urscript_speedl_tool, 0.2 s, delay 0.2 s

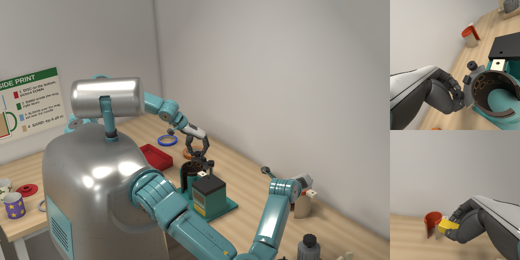R 277 930 1292, -12 76 64, 91 -17 37, 19, tips 16 29 124, 21 62 125, 4 62 125. L -42 1010 1682, -1 100 -1, -99 -1 -10, 21, tips 14 -28 124, 24 -64 125, 6 -64 125. Base. Camera 1172, -2 47 88, 100 5 0

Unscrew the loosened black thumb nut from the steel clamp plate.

speedl(in_tool([0.000, 0.000, 0.000, 0.00, 0.00, 0.00]), a=5) # right
rq_move(245) # right
set_thumb([0.000, 0.000, 0.000]) # right
set_index([0.000, 0.000, 0.000]) # right
set_middle([0.000, 0.000, 0.000]) # right
speedl(in_tool([0.000, 0.000, 0.000, -0.02, 0.01, -1.96]), a=5) # left
rq_move(242) # left
set_thumb([0.000, -0.016, -0.005]) # left
set_index([-0.004, 0.012, -0.001]) # left
set_middle([0.000, 0.006, -0.006]) # left
set_base([0.000, 0.000, 0.00])
